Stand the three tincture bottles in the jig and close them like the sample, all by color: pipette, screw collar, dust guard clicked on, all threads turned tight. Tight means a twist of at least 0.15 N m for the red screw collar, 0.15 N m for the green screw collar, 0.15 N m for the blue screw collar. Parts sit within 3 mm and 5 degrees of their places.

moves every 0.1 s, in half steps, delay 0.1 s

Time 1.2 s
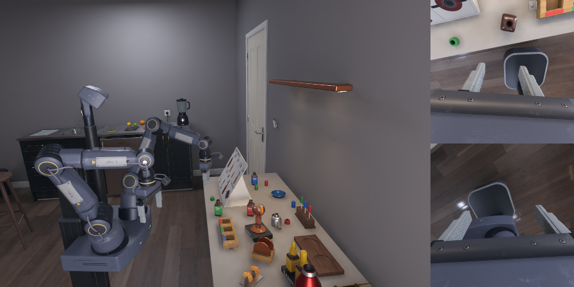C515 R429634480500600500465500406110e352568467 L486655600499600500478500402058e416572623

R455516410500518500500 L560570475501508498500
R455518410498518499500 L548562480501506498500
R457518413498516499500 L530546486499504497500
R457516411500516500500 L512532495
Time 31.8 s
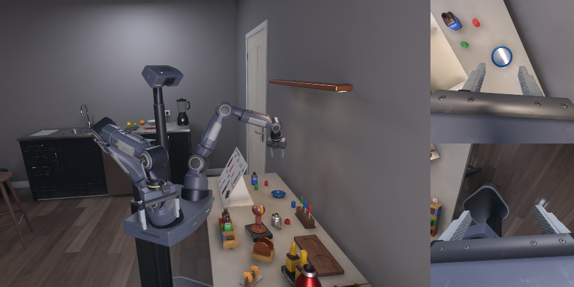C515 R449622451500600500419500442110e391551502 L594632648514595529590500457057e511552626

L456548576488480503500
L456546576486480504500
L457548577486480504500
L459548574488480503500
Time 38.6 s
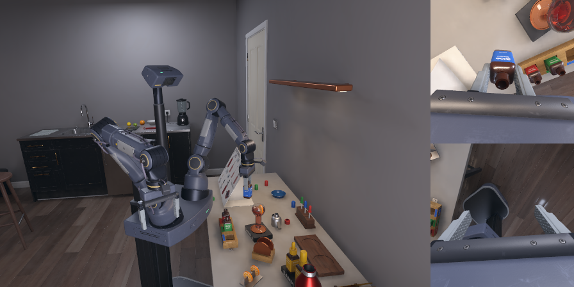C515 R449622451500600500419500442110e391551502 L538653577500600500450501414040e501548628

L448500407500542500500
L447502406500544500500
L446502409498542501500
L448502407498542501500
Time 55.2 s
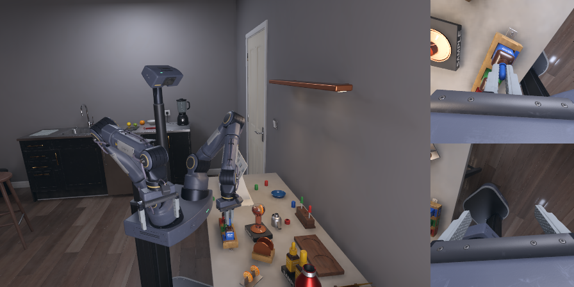C515 R449622451500600500419500442110e391551502 L511673528501600500410501456011e522561584

L499498503500500500514
hold
hold
hold
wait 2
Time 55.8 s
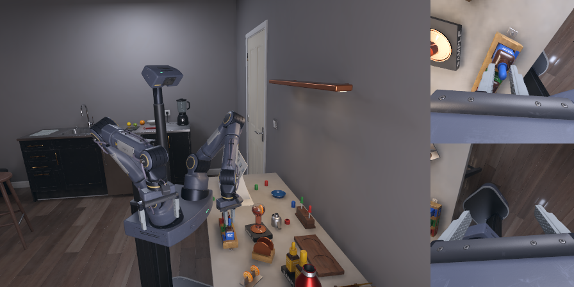C515 R449622451500600500419500442110e391551502 L511673528501600500410500456025e522561584

L498490501
L498474501
L499452503500498500500
L503430505500494500500
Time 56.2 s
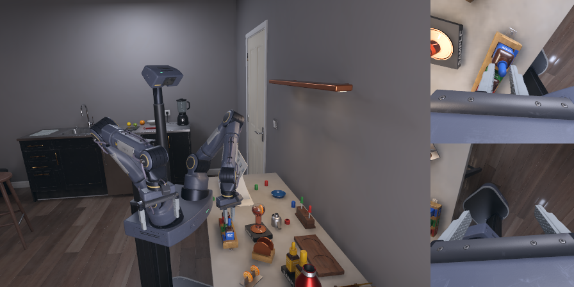C515 R449622451500600500419500442110e391551502 L511668528501600500410501456025e521559587

L518424513500486500500
L539428525500480500500
L563442536500476500503
L581456545500474500500
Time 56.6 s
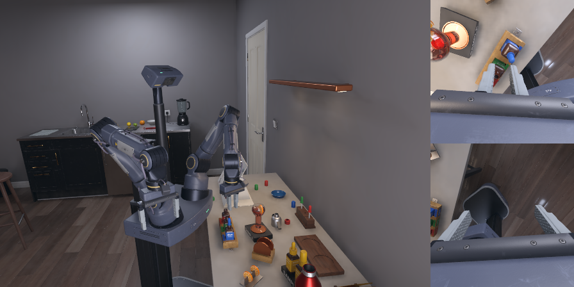C515 R449622451500600500419500442110e391551502 L519652532501600500418501443025e517553600

L590472552500472500504
L591482553500472500500
L593488552500472500500
L594494554500472500500
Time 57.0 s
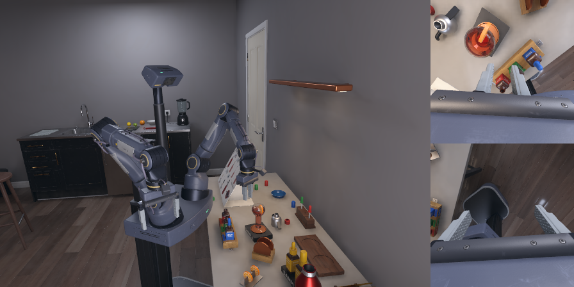C515 R449622451500600500419500442110e391551502 L540648543500600500431500427029e517553609

L593498552500472500500e516512525
L593500552502474499500e520516520
L594504554502472499500
L593506552499472498500
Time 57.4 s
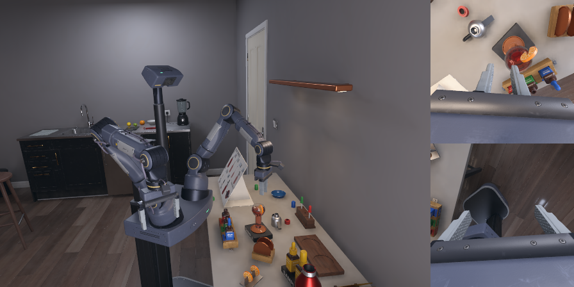C515 R449622451500600500419500442110e391551502 L561648555500600500448500414029e521556614

L593506552499472498500
L592506551502474499500
L594510554502472499500
L593512552500472500500
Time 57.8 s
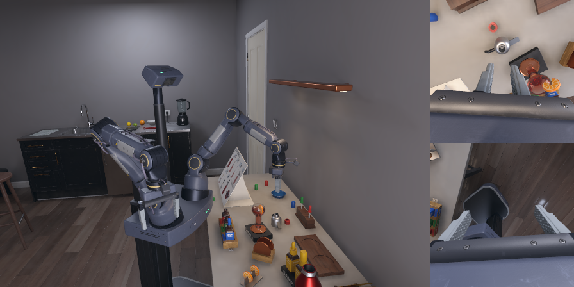C515 R449622451500600500419500442110e391551502 L579649565500600500465500406029e526560614

L593514552500472500500
L589518550499474498500
L586524549499474498500
L589530550500472500500
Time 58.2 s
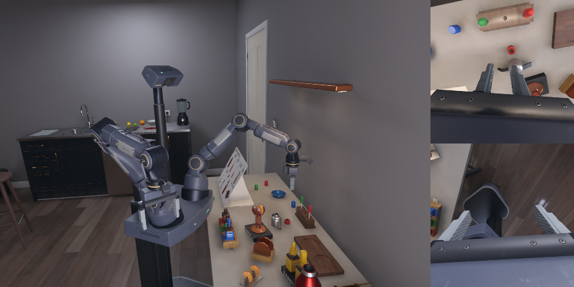C515 R449622451500600500419500442110e391551502 L602654577500600500488500401029e537571613

L577536543502474499500
L557544533501478497500
L535540521499484498500
L514530510500492500500
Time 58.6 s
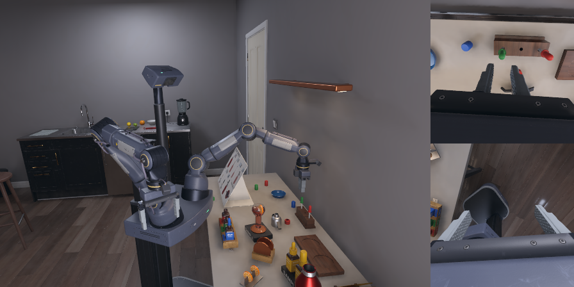C515 R449622451500600500419500442110e391551502 L615663584499600500505500400029e545583611

L502518503
L499506498
hold
hold
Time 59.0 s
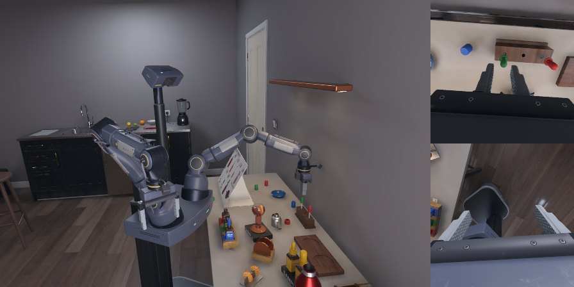C515 R449622451500600500419500442110e391551502 L616666585499600500506500400029e546584611

hold
hold
hold
L497498499
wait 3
L497512499499498498500
L496528498
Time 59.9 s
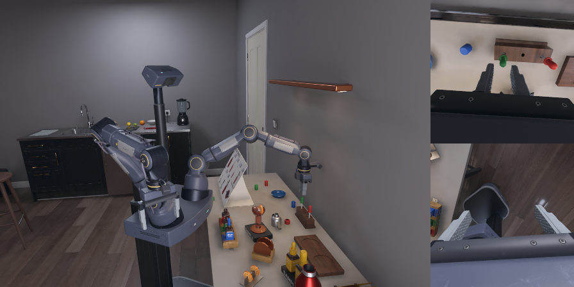C515 R449622451500600500419500442110e391551502 L616667584500600500506500400029e546584611

L497542499
L497546499e512522504
L498538501
L498522501
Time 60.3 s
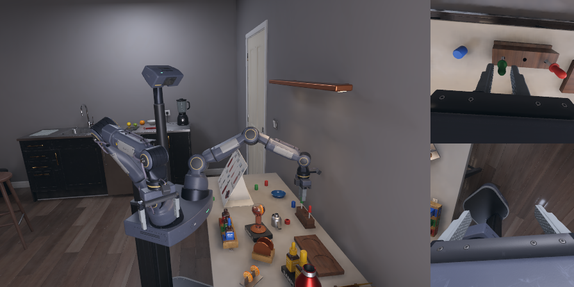C515 R449622451500600500419500442110e391551502 L616675584500600500506500400029e547587611

L497510502
hold
L498498501
L500498500500500500497
hold
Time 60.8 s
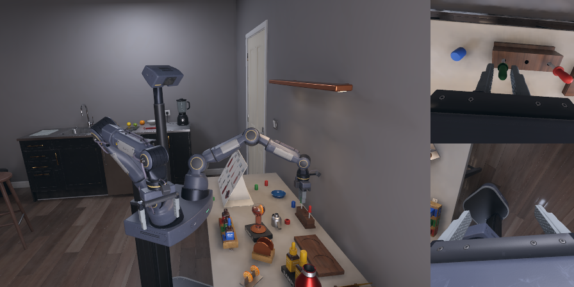C515 R449622451500600500419500442110e391551502 L615678584500600500506500400029e548589612

hold
hold
L497498499500500500497
hold
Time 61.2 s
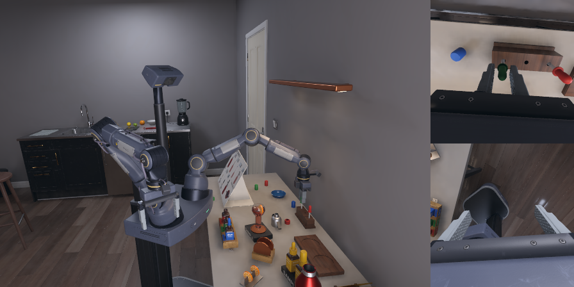C515 R449622451500600500419500442110e391551502 L616678584500600500506500400023e548589611

L498498501500500500497
hold
L498498501500500500497
hold
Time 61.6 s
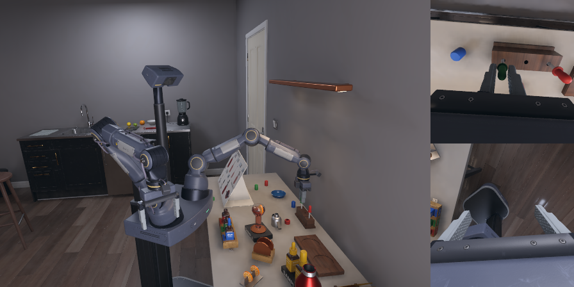C515 R449622451500600500419500442110e391551502 L616678584500600500506500400020e548589611

L498498501499500498497
hold
L498498501500500500497
hold
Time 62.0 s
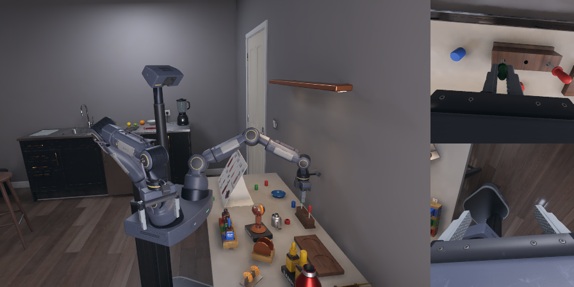C515 R449622451500600500419500442110e391551502 L616678584500600500506500400014e548589612

L498498501500500500497
hold
L498498501500500500497
hold
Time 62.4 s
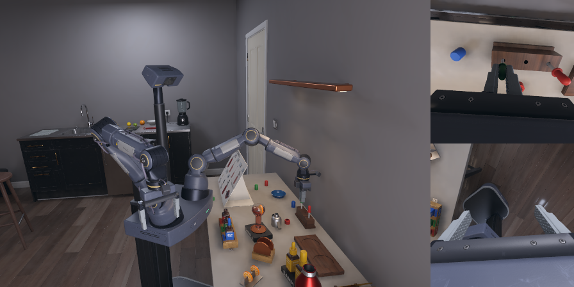C515 R449622451500600500419500442110e391551502 L616678584500600500506500400012e548589612

hold
L498482501
L498462501
L497438502
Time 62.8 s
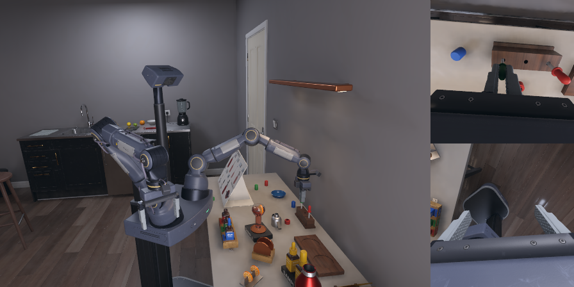C515 R449622451500600500419500442110e391551502 L616676584500600500506500400011e548588612

L494420502
L479406501
L458408501
L431428504
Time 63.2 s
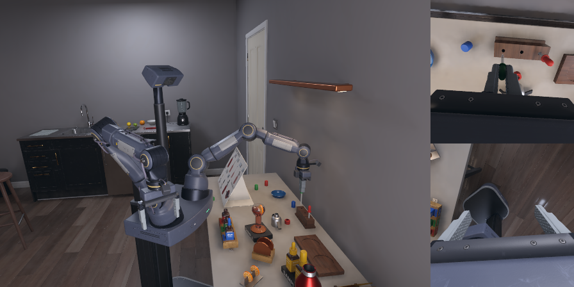C515 R449622451500600500419500442110e391551502 L614660584500600500506500400011e543580612

L408446504
L397464495500506500500
L397476483500516500500
L397486473501526502500
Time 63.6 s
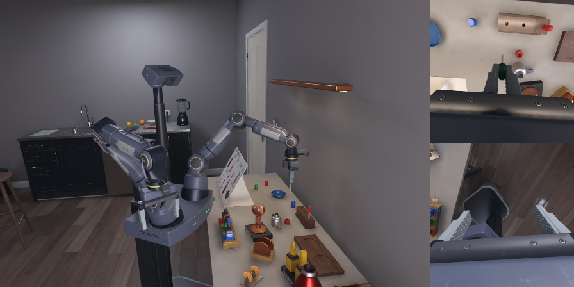C515 R449622451500600500419500442110e391551502 L593647583501600500503500400011e526560620

L404492464501532502500e456470516
L402496458500536500500
L404496457500538500500
L405496456501538502500
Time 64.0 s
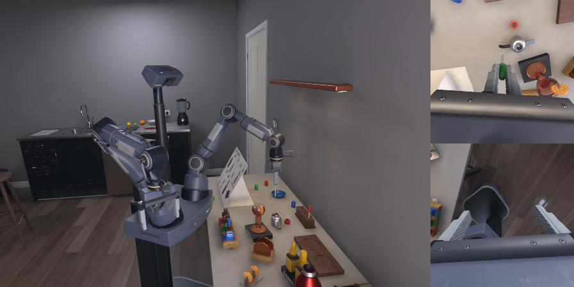C515 R449622451500600500419500442110e391551502 L574646576501600500481500402011e518555622

L405498456499538503500
L406498458498536501500
L405498456500536500500
L405496456500538500500
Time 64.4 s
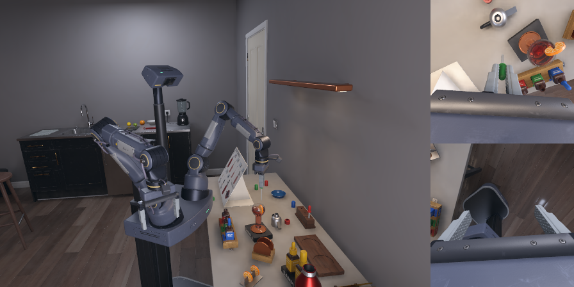C515 R449622451500600500419500442110e391551502 L553645566501600500454500411011e511551622

L405496456498538501500
L406496458499536503500
L405498456501538502500
L406500458500538500500
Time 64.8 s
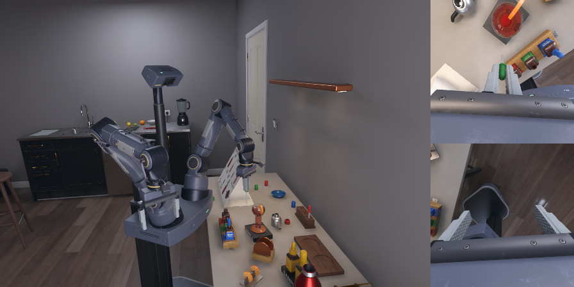C515 R449622451500600500419500442110e391551502 L530645555500600500428500430011e507548619

L410504460500534500500
L425512465500530500500
L443522475498526501500
L465526487499516503500
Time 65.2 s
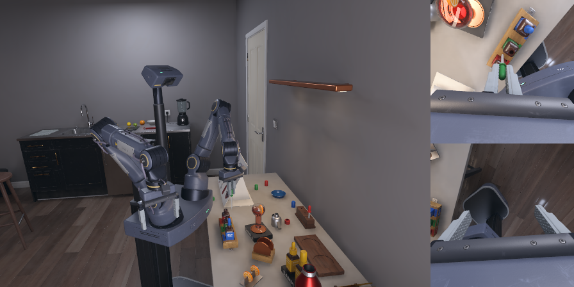C515 R449622451500600500419500442110e391551502 L514646547501600501414501449011e507548615

L488522496499508503500
L498512501
hold
hold
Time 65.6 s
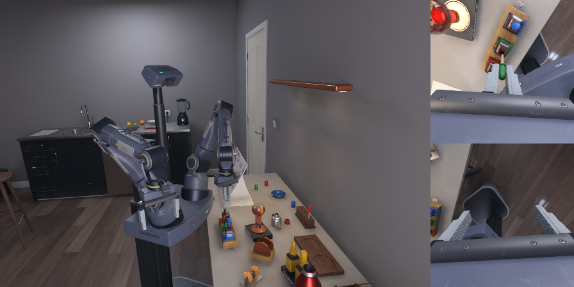C515 R449622451500600500419500442110e391551502 L509651545500600500410500456011e510549611

hold
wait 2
L501500502
hold
hold
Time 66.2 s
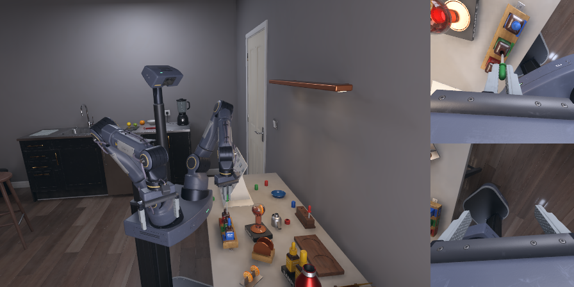C515 R449622451500600500419500442110e391551502 L509651545500600500410500456011e510549611

hold
L499510503498500497500
L498522504
L498530504499500498500
L499536503
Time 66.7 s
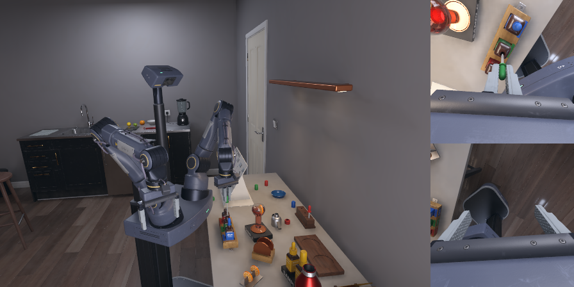C515 R449622451500600500419500442110e391551502 L509654546501600499410501456011e511550609

L499550503e528516473
L499560503
L499560503
L498550501
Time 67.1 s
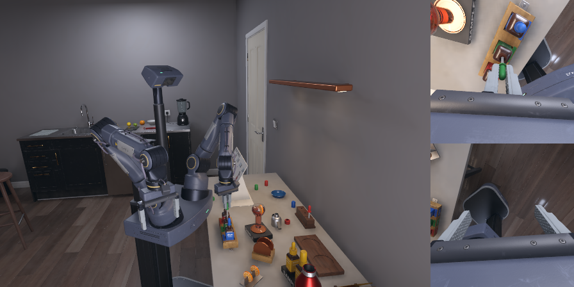C515 R449622451500600500419500442110e391551502 L509664546501600499410501456011e516553604

L498536501
L499520503
L499508503
hold
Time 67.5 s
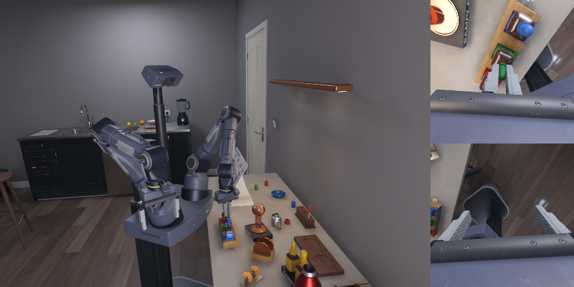C515 R449622451500600500419500442110e391551502 L509673546501600499410501456011e519556597

hold
L498500501500500500514
hold
hold
hold
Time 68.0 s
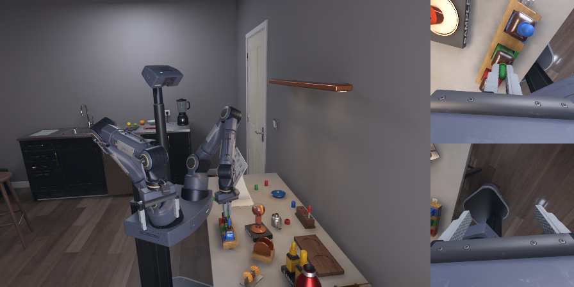C515 R449622451500600500419500442110e391551502 L509673546501600499410501456011e519556597

hold
hold
L499496503
L499482503
